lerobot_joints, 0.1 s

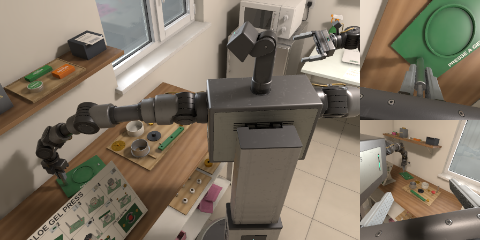R joints 48 67 -7 126 -46 49 -107, 375 -235 556, -4 99 -15, 92 10 38, 110. L joints 28 89 -104 40 -21 47 -119, 100 889 80, 0 0 -100, -24 -97 0, 17. Torso joints 847. Base. Camera -723 217 1156, 74 6 -66, 2 -100 -7
{"right_j1.pos": 48.5, "right_j2.pos": 66.6, "right_j3.pos": -7.3, "right_j4.pos": 126.0, "right_j5.pos": -46.3, "right_j6.pos": 49.3, "right_j7.pos": -106.9, "right_grip.pos": 100, "left_j1.pos": 27.7, "left_j2.pos": 88.7, "left_j3.pos": -103.7, "left_j4.pos": 39.6, "left_j5.pos": -20.5, "left_j6.pos": 47.3, "left_j7.pos": -118.8, "left_grip.pos": 16, "t1.pos": 847.4, "forward.pos": 0.0, "left.pos": 0.0, "turn_left.pos": 0.0}

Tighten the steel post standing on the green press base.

{"right_j1.pos": 48.5, "right_j2.pos": 66.5, "right_j3.pos": -7.2, "right_j4.pos": 126.1, "right_j5.pos": -46.2, "right_j6.pos": 49.2, "right_j7.pos": -106.7, "right_grip.pos": 100, "left_j1.pos": 28.7, "left_j2.pos": 88.2, "left_j3.pos": -106.0, "left_j4.pos": 38.5, "left_j5.pos": -19.4, "left_j6.pos": 48.4, "left_j7.pos": -147.9, "left_grip.pos": 0, "t1.pos": 847.4, "forward.pos": 0.1, "left.pos": 0.0, "turn_left.pos": 0.0}
